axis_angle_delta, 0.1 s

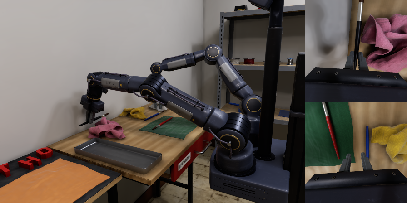R 555 -90 877, 0 0 -100, 100 -3 0, 28. L 744 264 869, 34 0 -94, -94 -5 -34, 12. Base. Camera -106 1013 1219, 52 -82 -24, -85 -53 -3

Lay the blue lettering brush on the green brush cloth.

right position: 1.8 -1.3 -0.1; rotation: -0.22 -0.42 -0.88 0.2
left position: -0.3 -0.1 1.3; rotation: 0.39 -0.92 0.00 1.1; gripper: 0.9
base: 0.0 0.0 0.0
